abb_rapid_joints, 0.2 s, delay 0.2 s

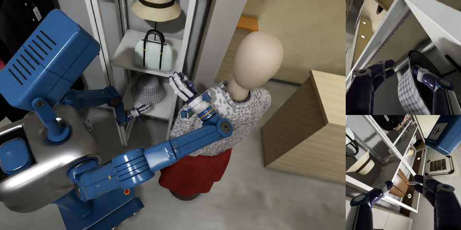R joints 160 22 80 88 -105 -153, 513 -158 1535, -14 93 35, -79 -32 53, 44, tips 0 -31 145, 12 30 146, -12 30 146. L joints 69 4 67 -9 104 -46, 639 240 816, 96 -9 26, 24 71 -66, 36, tips 0 27 145, 12 -26 146, -12 -26 146. Torso joints 761. Camera 166 -524 2036, 39 40 -83, 81 -57 10
T_ROB_R: MoveAbsJ [159.8,21.6,79.8,87.9,-105.5,-152.7], vmax, fine, tool0;
T_ROB_R: g_MoveTo 44.0;
T_ROB_R: Set_thumb [0.0,-31.0,145.1];
T_ROB_R: Set_index [11.5,29.9,146.5];
T_ROB_R: Set_middle [-11.5,30.2,146.3];
T_ROB_L: MoveAbsJ [69.2,4.4,67.5,-9.1,104.3,-45.5], vmax, fine, tool0;
T_ROB_L: g_MoveTo 35.9;
T_ROB_L: Set_thumb [0.0,27.1,144.9];
T_ROB_L: Set_index [11.5,-26.1,146.2];
T_ROB_L: Set_middle [-11.5,-25.8,146.4];
Set_torso [760.6];

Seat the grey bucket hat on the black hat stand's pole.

T_ROB_R: MoveAbsJ [159.8,21.5,79.8,87.9,-105.5,-152.7], vmax, fine, tool0;
T_ROB_R: g_MoveTo 44.2;
T_ROB_R: Set_thumb [0.0,-30.8,145.0];
T_ROB_R: Set_index [11.5,30.2,146.5];
T_ROB_R: Set_middle [-11.5,30.3,146.3];
T_ROB_L: MoveAbsJ [68.9,0.9,73.3,-6.4,110.2,-47.5], vmax, fine, tool0;
T_ROB_L: Set_thumb [0.0,26.7,144.9];
T_ROB_L: Set_index [11.5,-26.0,146.3];
T_ROB_L: Set_middle [-11.5,-25.9,146.3];
